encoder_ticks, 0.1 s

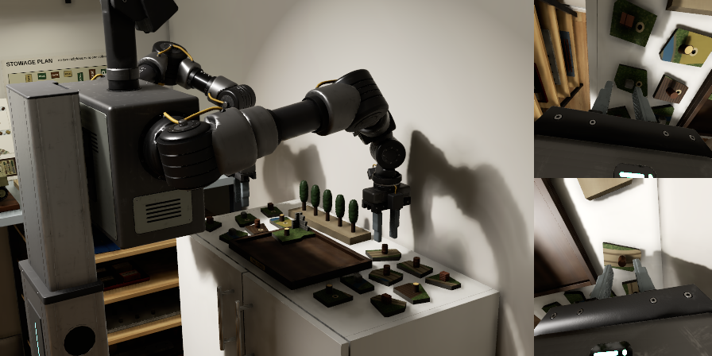R joints 101 1 -128 62 -60 27 -113, 637 -113 858, 0 0 -100, 100 -4 0, 36. L joints 106 43 -123 111 -66 3 -31, 483 326 858, 1 0 -100, -10 -99 0, 36. Torso joints 688. Base. Camera -431 -1379 1481, 49 83 -28, 86 -51 -3
3194,2063,587,2752,1368,2353,759,36,3254,2541,649,3316,1302,2078,1700,36,688,0,0,2048

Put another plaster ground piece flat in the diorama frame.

3189,2065,586,2753,1372,2348,760,36,3254,2537,651,3317,1301,2078,1705,36,688,0,0,2048
